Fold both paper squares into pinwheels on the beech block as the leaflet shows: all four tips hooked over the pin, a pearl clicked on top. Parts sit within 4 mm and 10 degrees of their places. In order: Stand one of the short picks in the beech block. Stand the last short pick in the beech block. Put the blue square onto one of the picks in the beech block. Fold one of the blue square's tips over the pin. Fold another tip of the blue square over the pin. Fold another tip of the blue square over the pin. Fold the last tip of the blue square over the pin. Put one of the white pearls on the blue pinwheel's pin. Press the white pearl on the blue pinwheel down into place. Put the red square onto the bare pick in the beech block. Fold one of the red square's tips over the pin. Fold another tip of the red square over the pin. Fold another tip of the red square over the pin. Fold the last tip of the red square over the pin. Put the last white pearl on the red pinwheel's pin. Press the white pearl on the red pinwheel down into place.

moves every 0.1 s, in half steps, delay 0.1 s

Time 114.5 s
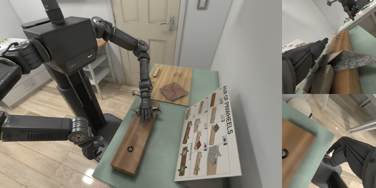C542 R443651320532580551458561432008t512525604i513553606m505537562r492534555l482533550e376561303 L494658372496589455494545589025t547413562i523380582m504371586r485378582l467396571e492599480

L508428525532506495500
L510426526534506495500
L510426528536506494500
L508426529536506494500
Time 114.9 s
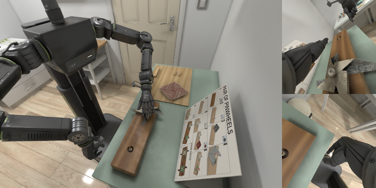C542 R443651320532580551458561432008t512525604i513553606m505537562r492534555l482533550e376561303 L496645376498596473498527596025t547413562i523380582m504371586r485378582l467396571e500582480

L508426529536506496500e526402488
L506428527534506497500e519412486
L504450520524504497500e512440487
hold
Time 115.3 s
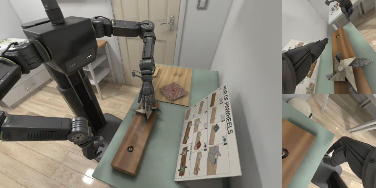C542 R443651320532580551458561432008t512525604i513553606m505537562r492534555l482533550e376561303 L498633382500600492502508600025t547413562i523380582m504371586r485378582l467396571e503567479

L499492504
hold
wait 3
Lt502501501i500501501
Lt516516510i499508508m500505505r500507507l500501501
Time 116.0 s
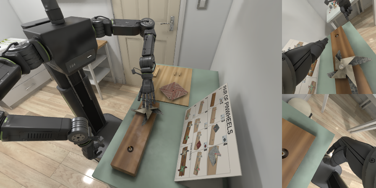C542 R443651320532580551458561432008t512525604i513553606m505537562r492534555l482533550e376561303 L498632382500600494502506600025t547413562i523380582m504371586r485378582l467396571e504566478

Lt518540525i499515514m501517513r502540520l501515511
Lt499564537i498522517m501529517r504576504l508550513
Lt463575533i498522514m501529514r505575470l514566488
Lt453557518i499517509m501522506r505544455l512551467
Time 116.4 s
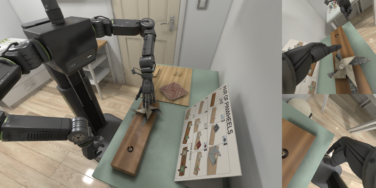C542 R443651320532580551458561432008t512525604i513553606m505537562r492534555l482533550e376561303 L498632382500600494502506600053t560461594i521398598m505394601r488440597l472432587e504566478

Lt465537503m500511502l510520467
Lr501502489l505502485
Lt493508498r500501497l501500495
Lt494503499
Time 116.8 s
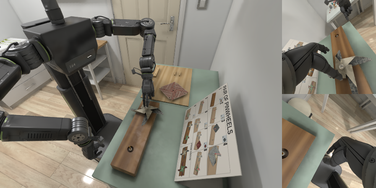C542 R443651320532580551458561432008t512525604i513553606m505537562r492534555l482533550e376561303 L498632382500600494502506600081t517510604i520411604m505410605r492466556l482467551e504566478

L499500504502502500500t496499500i500504501m500502500
L519508529511518494500t497493501i500511501m500508500
L542516558522540487500t499489501i500515501m500513500
L559522583531558481500t500486500i500513500m500513500
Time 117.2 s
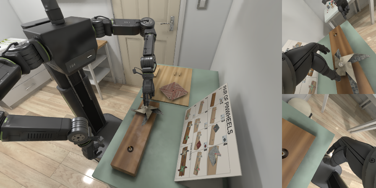C542 R443651320532580551458561432008t512525604i513553606m505537562r492534555l482533550e376561303 L501634387504600500512499599072t513504604i520422605m505418605r492467556l482468550e504564479

L565524592533566481500t500488500i500512500m500513500
L566526594535568480500t500488500i500512500m500512500
L564528595534568478500t500487500i500512500m500512500
L564528596536568478500t500487500i500510500m500512500e500496500
